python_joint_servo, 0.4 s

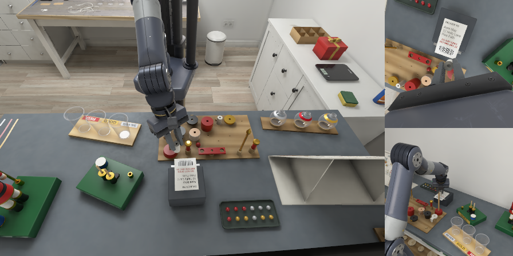R joints -25 34 80 13 48 -37, 536 262 157, 20 28 -94, 81 -58 0, 21. Torso joints 511. Base. Camera 839 378 667, -59 -13 -79, -25 97 3
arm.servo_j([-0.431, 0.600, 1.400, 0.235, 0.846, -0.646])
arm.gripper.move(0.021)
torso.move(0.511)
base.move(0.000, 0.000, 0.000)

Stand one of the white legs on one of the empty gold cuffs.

arm.servo_j([-0.247, 0.645, 1.277, 0.260, 0.964, -0.815])
arm.gripper.move(0.000)
